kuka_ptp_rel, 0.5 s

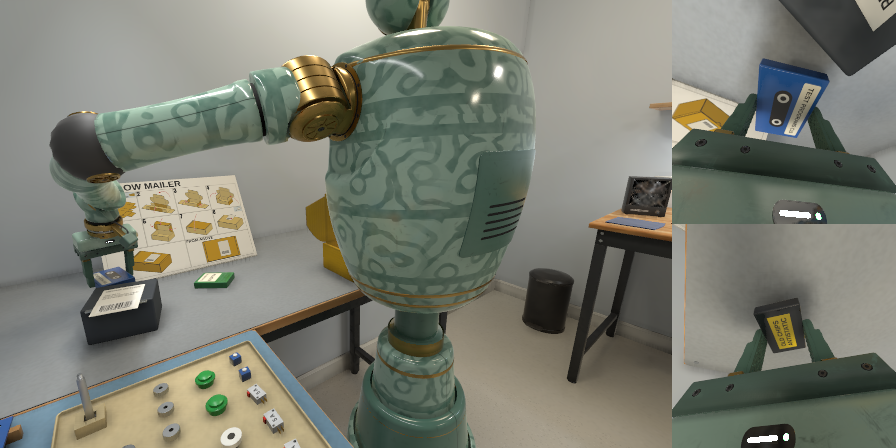R joints 63 49 -76 72 100 -72 -3, 547 -338 46, 18 18 -97, -70 72 0, 49. L joints 58 71 -74 76 96 -66 39, 479 548 70, 25 6 -97, -25 97 0, 68. Torso joints 418. Base. Camera -404 521 374, 78 -57 -25, -59 -80 -1

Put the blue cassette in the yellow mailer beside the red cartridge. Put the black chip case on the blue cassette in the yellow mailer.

R: PTP_REL {A1 2.43, A2 1.76, A3 0.50, A4 3.24, A5 1.82, A6 -3.82, A7 2.90}
R: GRIP(45.7)
L: PTP_REL {A1 3.58, A2 2.86, A3 1.96, A4 4.10, A5 2.85, A6 -7.21, A7 2.99}
L: GRIP(64.6)
